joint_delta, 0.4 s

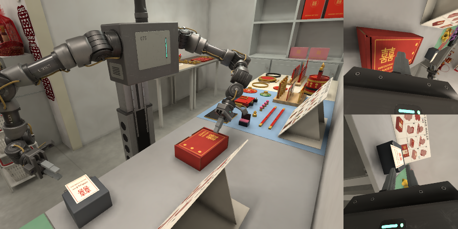R joints -55 68 -36 81 77 37 -9, 198 -564 104, 92 35 -19, 21 0 98, 26. L joints 62 36 -85 103 -46 -3 146, 473 62 118, 0 -67 -74, 0 -74 67, 0. Torso joints 827. Base. Camera 885 -626 577, -65 63 -43, 71 71 -4

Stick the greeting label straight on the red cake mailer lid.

R546454513458485540499500 L500500500501500499501500 B500500500
